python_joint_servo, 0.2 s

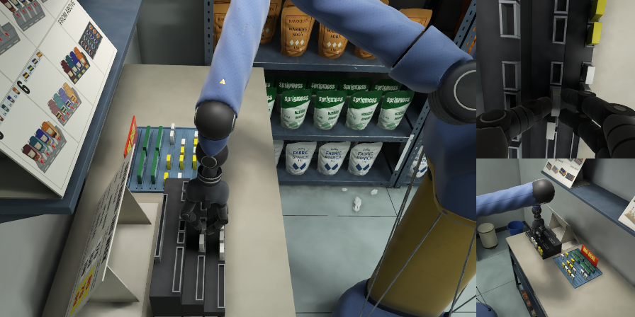R joints 40 116 -70 121 -54 0 -10, 330 -770 127, 7 -6 -100, -35 93 -8, 8, tips 0 -15 177, 15 15 178, -15 14 178. Torso joints 812. Base. Camera 947 -506 1037, -69 -20 -70, -32 95 5
arm.servo_j([0.700, 2.030, -1.215, 2.120, -0.944, -0.005, -0.180])
arm.gripper.move(0.008)
arm.move_thumb(0.000, -0.015, 0.177)
arm.move_index(0.015, 0.015, 0.178)
arm.move_middle(-0.015, 0.014, 0.178)
torso.move(0.812)
base.move(0.000, 0.000, 0.000)

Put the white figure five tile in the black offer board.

arm.servo_j([0.676, 1.989, -1.169, 2.063, -1.018, 0.067, -0.191])
arm.gripper.move(0.000)
arm.move_thumb(0.000, -0.007, 0.174)
arm.move_index(0.015, 0.010, 0.176)
arm.move_middle(-0.015, 0.009, 0.176)
